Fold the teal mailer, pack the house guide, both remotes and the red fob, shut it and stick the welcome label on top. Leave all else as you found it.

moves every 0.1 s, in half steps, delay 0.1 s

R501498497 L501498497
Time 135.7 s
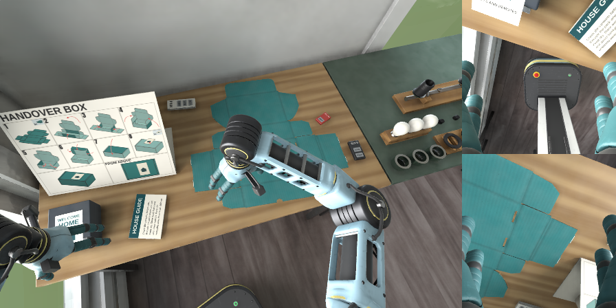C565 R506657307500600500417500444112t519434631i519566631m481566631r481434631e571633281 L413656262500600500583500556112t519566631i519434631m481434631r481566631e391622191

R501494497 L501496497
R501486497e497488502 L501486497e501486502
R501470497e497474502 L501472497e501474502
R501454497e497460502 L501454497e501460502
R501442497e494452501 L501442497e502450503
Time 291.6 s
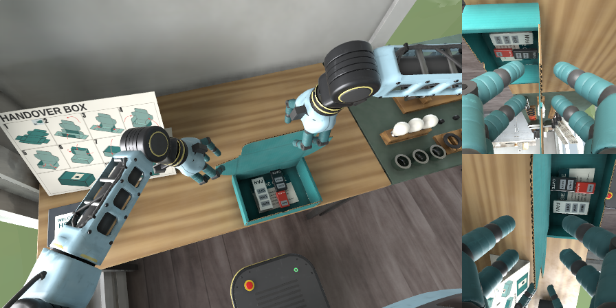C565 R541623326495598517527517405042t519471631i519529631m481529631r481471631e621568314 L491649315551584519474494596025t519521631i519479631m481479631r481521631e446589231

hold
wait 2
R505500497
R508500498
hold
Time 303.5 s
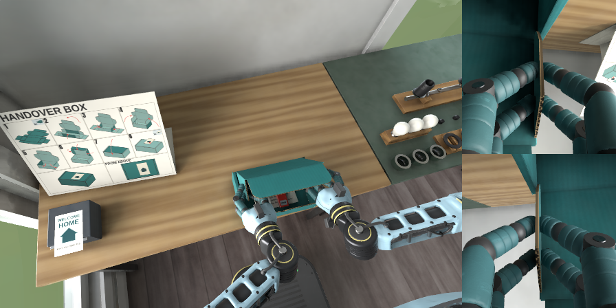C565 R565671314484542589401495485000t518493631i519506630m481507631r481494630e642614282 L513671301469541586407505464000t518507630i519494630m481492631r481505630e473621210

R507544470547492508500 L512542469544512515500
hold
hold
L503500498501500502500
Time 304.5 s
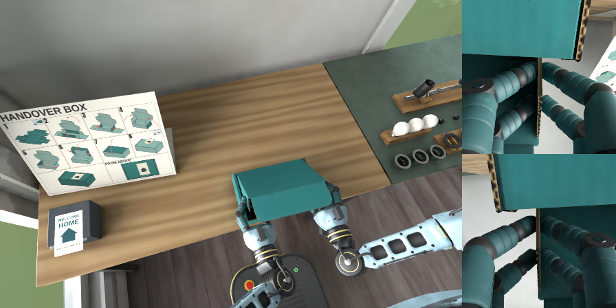C565 R566677310479516596402494480000t519493631i519506631m481506631r481493630e635621274 L515677297472516595405506470000t518507630i519494630m481493630r481506630e480624209

R503498489t500496500i500505500m500505500r500496500
R507496472t500484499i500518499m500518499r500483499
R511492456t500470498i500528500m500528500r500468499
R518490437t500464497i500530500m500530500r500467499
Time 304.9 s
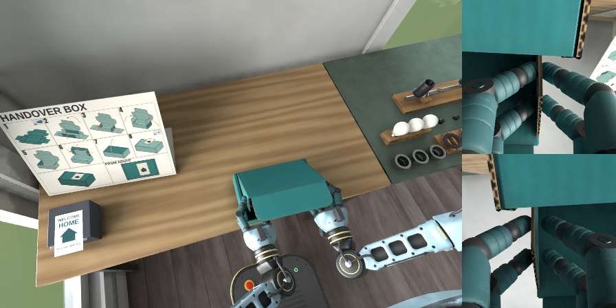C565 R567677308479516597402495480012t518484631i519513631m481513631r481486631e635621274 L515677297472516595405505470000t518507630i519494630m481493630r481506630e480624209

R530486430500500500500t500479499r500479500
R559490455497498499500t500494501i500512500r500492500
R588492491490496495500e575464515
R609490536466490483500t500503501e617418546
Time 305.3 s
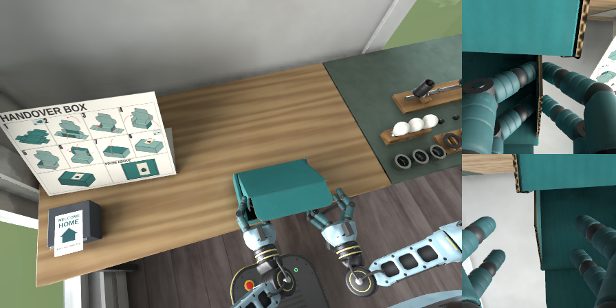C565 R571675299479517596402495479071t518454630i519541631m481541631r481457631e639621271 L515677297472516595405505471000t518507630i519494630m481493630r481506630e480624209

R612484565439482469500e645370564
R593468572419466456500e652330564
R563452565410450449500
R532440548413440450500
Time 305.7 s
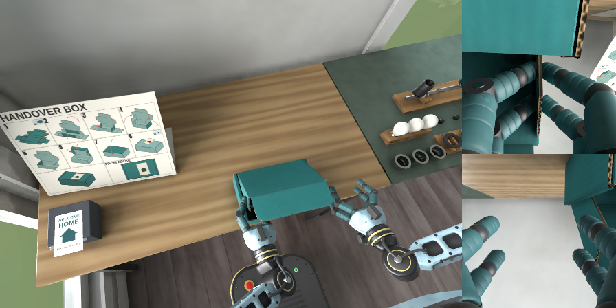C565 R586675305476539589403501474070t518457631i519543631m481542631r481457631e659604279 L515677297472516595405505470000t518507630i519494630m481493630r481506630e480624209

R509436537420436453500
R486428527430428454500
R466416521437416452500
R439404507451402448500
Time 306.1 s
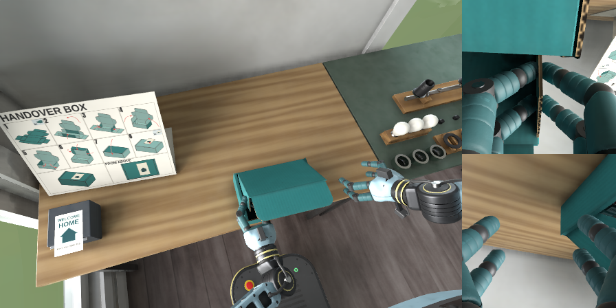C565 R593667313473584547421509439070t518457631i519543631m481543631r481457631e672580285 L515677297472516595405505470000t518507630i519494630m481493630r481506630e480624209

R413392488469390446500e417450598
R390402469484388451500e384460609
R372424456494394456500e351472610
R360460452500412465500e330490597
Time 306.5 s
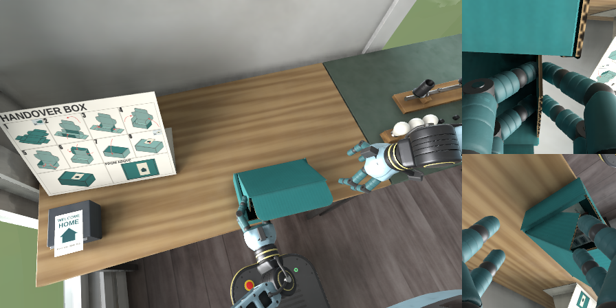C565 R584654313481597518460509409070t518457631i519543631m481543631r481457631e662571298 L515677297472516594405505470000t518507630i519494630m481493630r481506630e480624209

R355492451502430473500e317506577
R359516450502448480500e320516551
R372530452501460486500e338528527
R402542462501470490500e374530509
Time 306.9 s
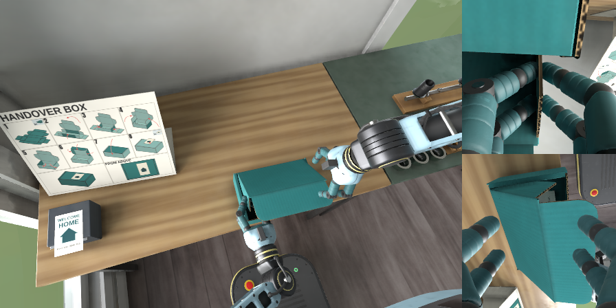C565 R560648305494599510512511401070t518457631i519543631m481543631r481457631e635571311 L515677297472516594405505470000t518507630i519494630m481493630r481506630e480624209

R439550474
R472546484
R491532494
hold
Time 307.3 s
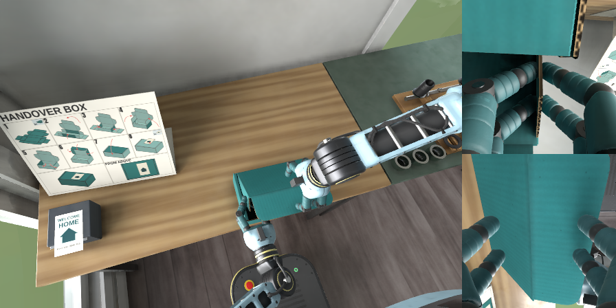C565 R547656300498600509525510404070t518457631i519543631m481543631r481457631e618575312 L515677297472516595405505471000t518507630i519494630m481493630r481506630e480624209

hold
hold
hold
hold
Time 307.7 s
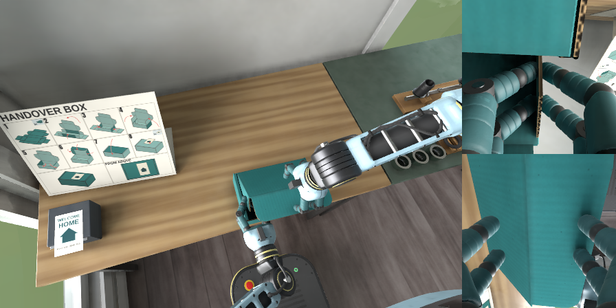C565 R547657300498599510525510404070t518457631i519543631m481543631r481457631e618577312 L515677297472516595405505470000t518507630i519494630m481493630r481506630e480624209

hold
L501500497t500490495i500514492m500515492r500486492
L501498494t500499500i500499500m500499500r500499500
L502498492t500502500i500498500m500498500r500502500
L504498488t500504500i500496500m500496500r500504500
L509496473t500511500i500489500m500490500r500511500
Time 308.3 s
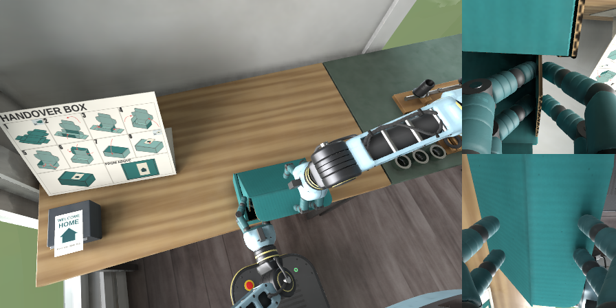C565 R547658300497599510525510404070t518457631i519543631m481543631r481457631e618577312 L515677296472516594405505470001t518509631i519492631m481490631r481508631e480624209

L513492457t500525499i500477500m500478500r500525500
L514490435t500535499i500468500m500469500r500533500
L508486425t500537500i500462500m500463500r500538500
L473488432497500499500t500528500i500467500m500467500r500533500
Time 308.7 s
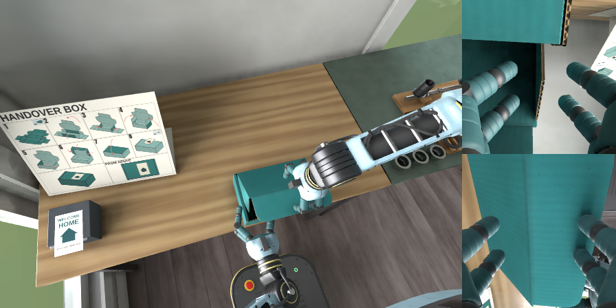C565 R547658300497599510525510404070t518457631i519543631m481543631r481457631e618577312 L517676289472516594405505470055t518539631i519467631m481467631r481533631e479623206

L426492452487502498500
L383494485462504495500r500511499
L362490516434508491500e364400492
L371488561416508486500e373396526
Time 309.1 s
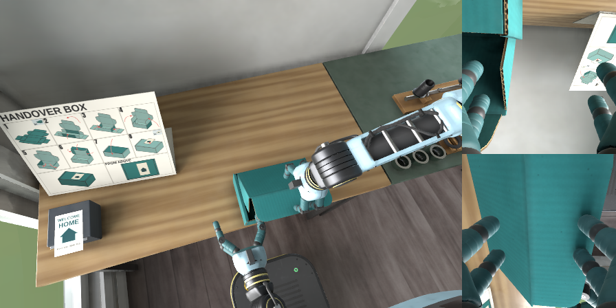C565 R547657300497599510525510404070t518457631i519543631m481543631r481457631e618577312 L508675282473524593404504471102t518560631i519441632m481441632r481559632e470618200

L393484601408508479500
L417484633408504477500
L440486651409504474500
L474490661411502473500
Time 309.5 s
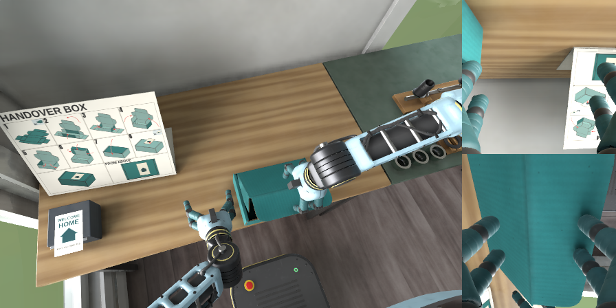C565 R546657300498599510525510404070t518457631i519543631m481543631r481457631e618577312 L486676297479571568404498473104t518560631i519440631m481440631r481560631e453604207

L514492665411502470500
L560496655417502471500
L597502640423502474500
L624510614438502479500
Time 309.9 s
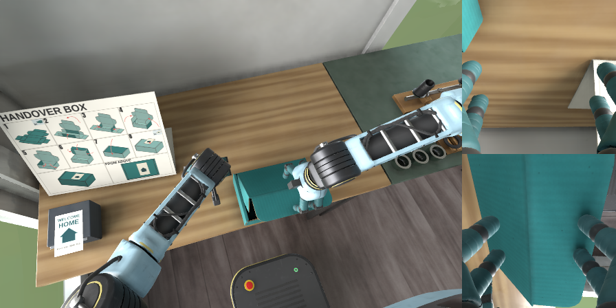C565 R546658300498599510525510404070t518457631i519543631m481543631r481457631e618577312 L487677322491596528404499474104t518560631i519440631m481440631r481561631e458604236

L637516590451502485500
L642526556469502491500
L640534529
L624540504
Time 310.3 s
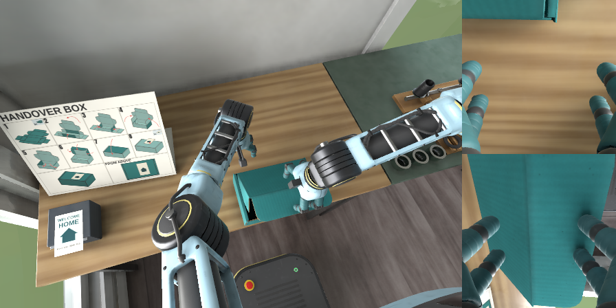C565 R547658300497599510525510404070t518457631i519543631m481543631r481457631e618577312 L505680336500600502403501475104t518560631i519440631m481440631r481561631e487601264

L603544488
L570544476
L539540469
L518528472
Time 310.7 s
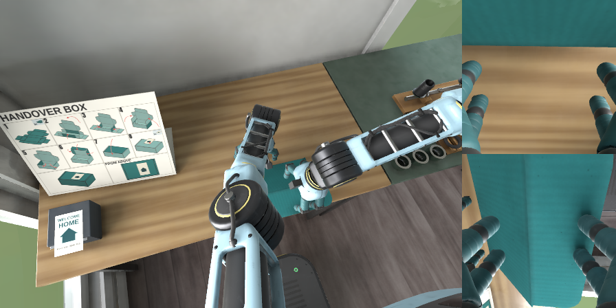C565 R547658300497599510525510404070t518457631i519543631m481543631r481457631e618577312 L524688336500600500403500475104t518560631i519440631m481440631r481561631e508598269

hold
L501504490
hold
Ri500500499
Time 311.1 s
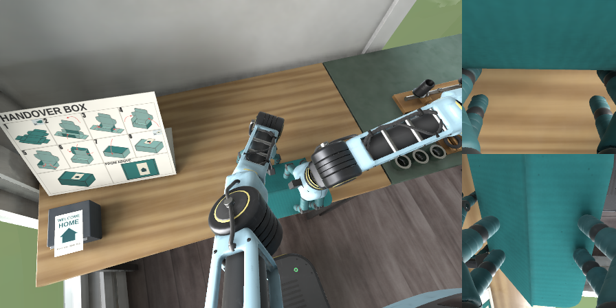C565 R547658300497599510525510404070t518457631i519543631m481543631r481457631e618577312 L525691334500600500403500475104t518560631i519440631m481440631r481561631e508600268

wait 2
Ri500500501 L499498494
Ri500500501 Lt501501501
Li500499500
L499498494
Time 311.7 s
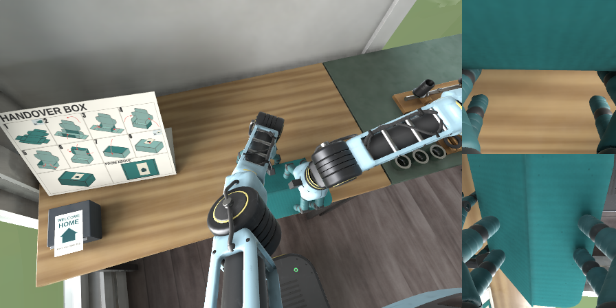C565 R547658300497599510525510404070t518457631i519543631m481543631r481457631e618577312 L525691334500600500403500475105t519561631i519440631m481440631r481561631e507601267

hold
Li500501500m500501500r500498501
Lt500495501i500510502m500509502r500490502
Lt500489502i500518503m500518503r500482503
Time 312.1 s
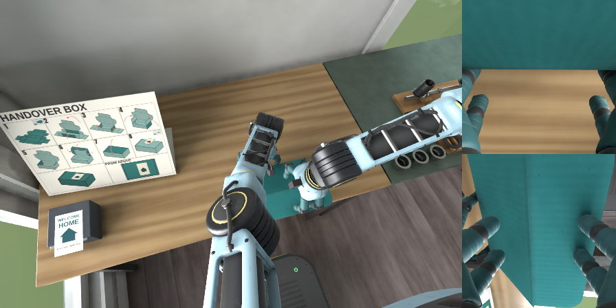C565 R547658300497599510525510404070t518457631i519543631m481543631r481457631e618577312 L525691333500600500403500475105t519561632i519440631m481440632r481560631e507601267

R500508500 Lt500486503i500522503m500522503r500478503
R498522504497500499500 Lt500491501i500512501m500512501r500489501
R496536509 Lt500499500i500501500m500500499r500501500
R495544515 Lt500505498i500493499m500492499r500509499
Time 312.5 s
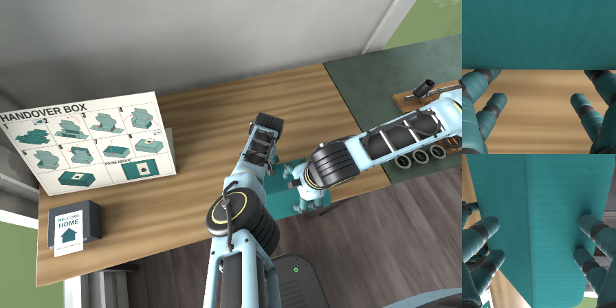C565 R547659301498600509525510404071t518457631i519544631m481543631r481457631e618577312 L525691333500600500403500475075t519549634i519457634m481459634r481541634e507601267

R495544519i500498499 Lt500506499i500490499m500489499r500511499
R494540525506500501500 Lt500506499i500490499m500490499r500509499
R493536528511500503500 Lt500505499i500491499m500492499r500508499
R491530531517500504500m500498500 Lt500504499i500493499m500494499r500506499
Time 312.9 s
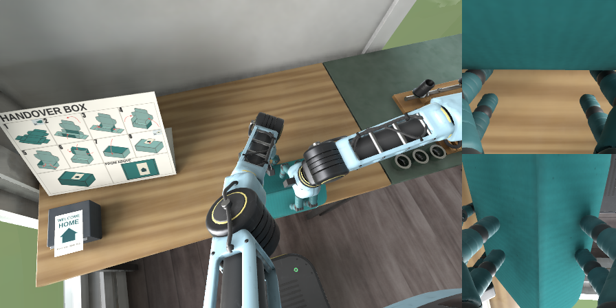C565 R546666304498600509525509404072t518457631i519545630m481545631r481457631e616580311 L525691333500600500403500475089t519555633i519449633m481448633r481552633e507601267

R493528528518500506500i500496500m500497500 Lt500503499i500494499m500496499
R494528518519500505500i500495501m500496500 Lt500503499m500497499r500503499
R499528506517500504500 Lm500497499
R500528496514500503500i500495501m500496500 Li500497498r500502499
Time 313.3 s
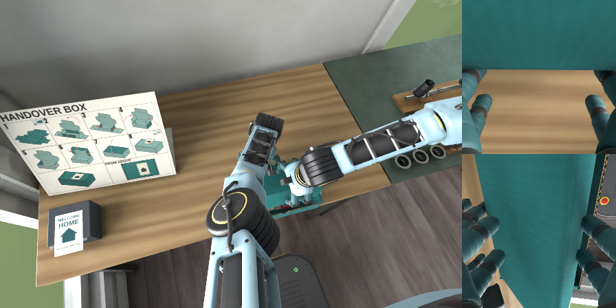C565 R545671308496598517525518405072t518457631i519544630m481545631r481457631e615582310 L525691333500600500403500475098t519558632i519444633m481443632r481557632e507601267

R502528492509500504500i500495501m500496501 Li500497499
R504528488507500503500m500496501
R504528488503500501500m500496501 Lr500501500
R503526489497500499500 Lm500499500
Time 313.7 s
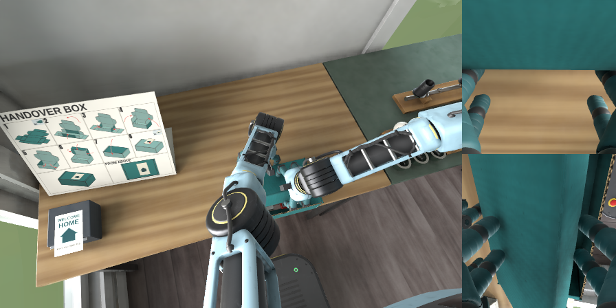C565 R545675307494597522524522406069t518457631i519542631m481543631r481457631e614585309 L525691333500600500403500475100t519559631i519442632m481442632r481558632e507601267

R503526489491500496500 Lt500501500
R503526489483500496500
R503522489483500496500m500498500
Rt500502501r500503501
